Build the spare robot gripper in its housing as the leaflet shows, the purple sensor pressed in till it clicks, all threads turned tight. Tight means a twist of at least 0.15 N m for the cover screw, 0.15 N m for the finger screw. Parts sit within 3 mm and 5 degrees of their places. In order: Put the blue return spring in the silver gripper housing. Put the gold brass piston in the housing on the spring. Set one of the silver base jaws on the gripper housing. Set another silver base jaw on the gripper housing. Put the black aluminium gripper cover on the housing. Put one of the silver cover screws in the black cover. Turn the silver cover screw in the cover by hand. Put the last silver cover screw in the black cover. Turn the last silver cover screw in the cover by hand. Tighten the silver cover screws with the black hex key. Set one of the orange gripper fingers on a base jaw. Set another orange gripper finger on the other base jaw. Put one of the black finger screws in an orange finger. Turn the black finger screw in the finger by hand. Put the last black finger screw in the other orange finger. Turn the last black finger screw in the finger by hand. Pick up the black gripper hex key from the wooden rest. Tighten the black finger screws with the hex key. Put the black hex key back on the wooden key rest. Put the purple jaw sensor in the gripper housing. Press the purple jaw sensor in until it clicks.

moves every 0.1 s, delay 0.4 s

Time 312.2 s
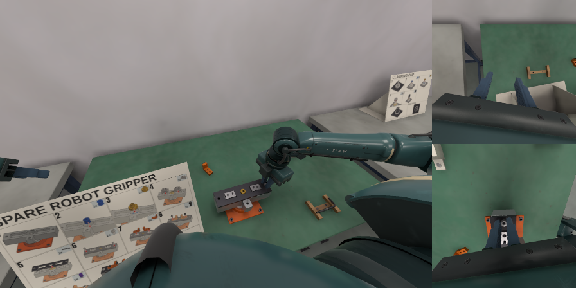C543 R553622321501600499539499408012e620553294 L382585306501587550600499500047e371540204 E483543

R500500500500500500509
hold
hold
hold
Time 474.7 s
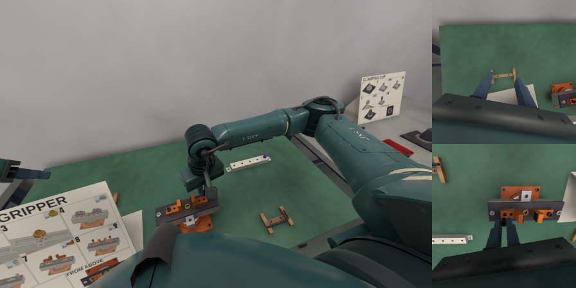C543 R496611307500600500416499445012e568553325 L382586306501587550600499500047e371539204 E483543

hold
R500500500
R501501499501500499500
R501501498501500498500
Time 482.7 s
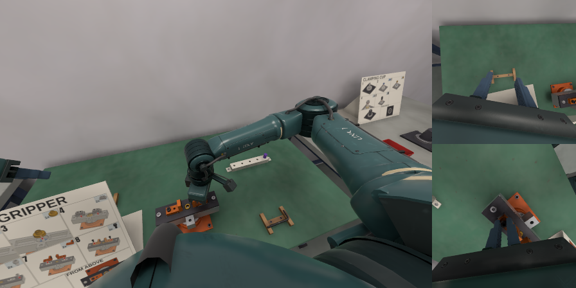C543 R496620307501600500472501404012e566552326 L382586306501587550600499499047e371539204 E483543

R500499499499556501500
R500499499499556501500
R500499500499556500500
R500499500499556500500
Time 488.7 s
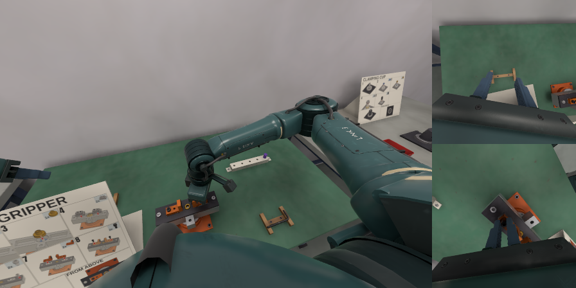C543 R496620307501600501462501407012e566552326 L382586306501587550600499499047e371539204 E483543

R500500499499556500500
R500500499499556501500
R500499499499556501500
R500499499499556500500
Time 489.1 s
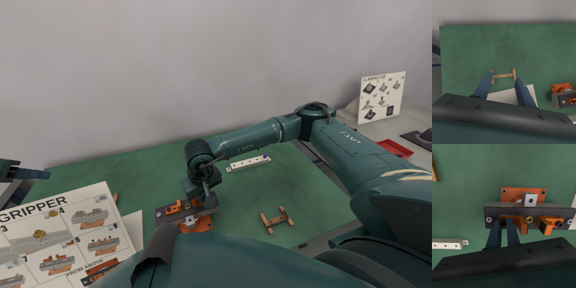C543 R496620307501600500410502456012e566555325 L382586306501587550600499499047e371539204 E483543

R500499499499556500500
R500499499500556500500
R500499500500556500500
R500499500499556500500e501507498
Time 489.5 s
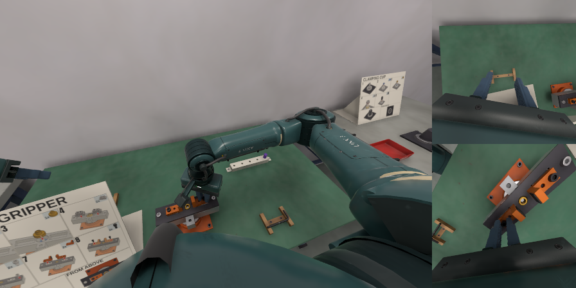C543 R496620307501600500411501546012e567560324 L382586306501587550600499499047e371539204 E483543

R500499500499556501500
R500499500500556501500
R499499500500556500500
R499499500499556500500
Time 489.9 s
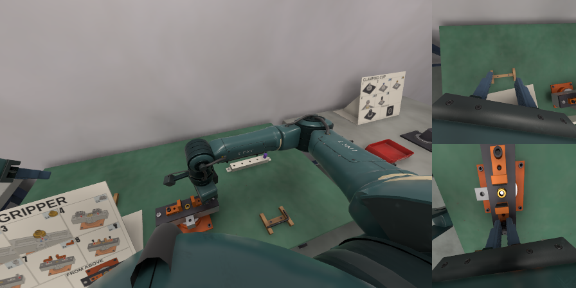C543 R496620307501600500475501597012e567564323 L382586306501587550600499499047e371539204 E483543

R500499500499556500500
R500499500499556500500
R500499500500556500500
R500499500500556500500
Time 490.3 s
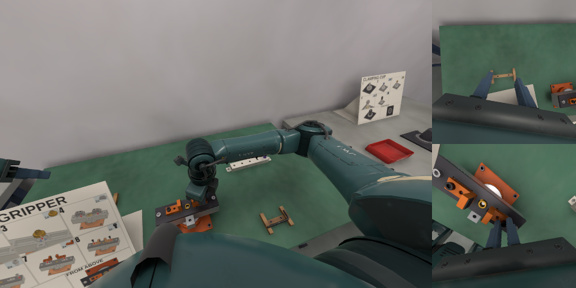C543 R496620307501600500555500584012e568568321 L382586306501587550600499500047e371539204 E483543

R499499500499556501500e500508496
R499498500499556501500
R500498501499556500500
R500498501500556500500
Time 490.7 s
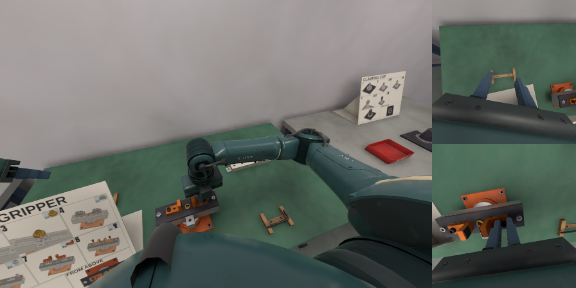C543 R496620307501600500599499516012e568574319 L382586306501587550600499499047e371539204 E483543

R500498501500556500500
R500498501500553500500
R500498501500533500500
R500498501500512500500
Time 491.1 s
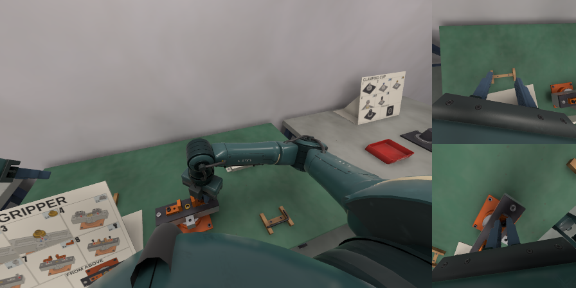C543 R496620307501600500578500438012e568579317 L382586306501587550600499499047e371539204 E483543

hold
hold
R500498500500476501510
R500498500501453501507
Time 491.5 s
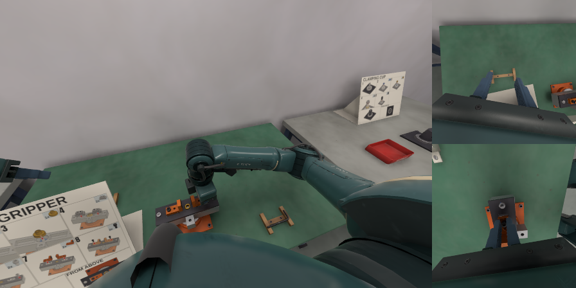C543 R496620307501600500538500407012e567583315 L382586306501587550600499499047e371539204 E483543

R500499500501444500500
R500501499501444499500
R501501500501444500500
R501500500500444500500
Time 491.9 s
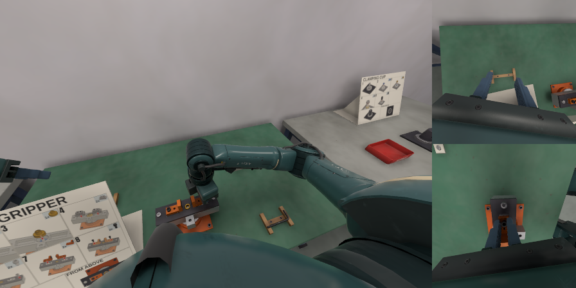C543 R496620307500600501566500425019e568580316 L382586306501587550600499499047e371539204 E483543

R500500500500444500500
R500500499501444500500
R500500499501444500500
R500500500500444500500
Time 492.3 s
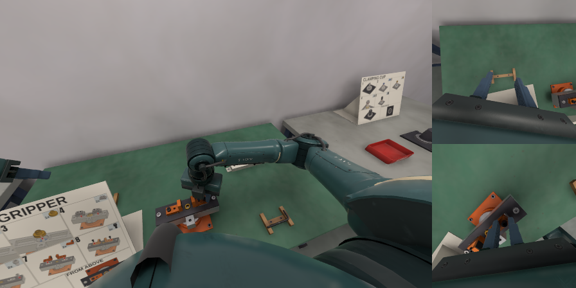C543 R496620307500600500600500499019e568574319 L382586306501587550600499499047e371539204 E483543

R500500500500444500500
R500500500501444500500
R500500500501443500500
R500500500500443500500
